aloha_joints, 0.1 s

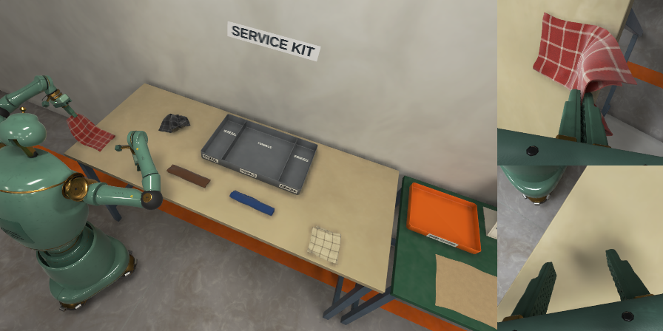R joints 138 83 -95 128 -101 118 -125, 395 -312 114, -1 26 -96, 71 68 18, 60. L joints 109 52 -66 102 149 -112 91, 533 188 140, 0 -46 -89, 1 89 -46, 2. Torso joints 156. Base. Camera -287 -1095 1287, 60 17 -78, 35 -93 7
[1.899, 0.905, -1.154, 1.776, 2.596, -1.948, 1.587, 0.02, 2.414, 1.451, -1.665, 2.230, -1.759, 2.058, -2.190, 0.54, 0.156, 0.000, 0.000, 0.000]

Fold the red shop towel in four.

[1.920, 0.886, -1.174, 1.775, 2.594, -1.966, 1.616, 0.00, 2.414, 1.452, -1.666, 2.229, -1.760, 2.058, -2.191, 0.54, 0.156, 0.000, 0.000, 0.000]
